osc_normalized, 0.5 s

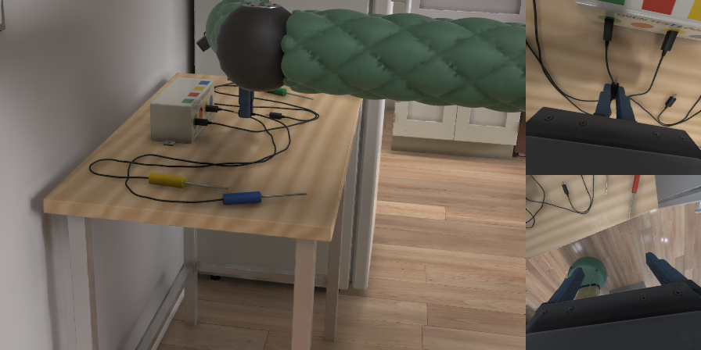R 579 -504 285, 0 0 -100, 0 -100 0, 110. L 792 -220 62, 0 0 -100, 5 -100 0, 11. Camera 306 1262 562, 27 -89 -38, -95 -30 2

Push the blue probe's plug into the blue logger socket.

[0.007, 0.004, -0.002, 0.000, 0.000, 0.001, -1.00, 0.344, -0.560, -0.041, -0.002, -0.009, 0.102, 1.00]
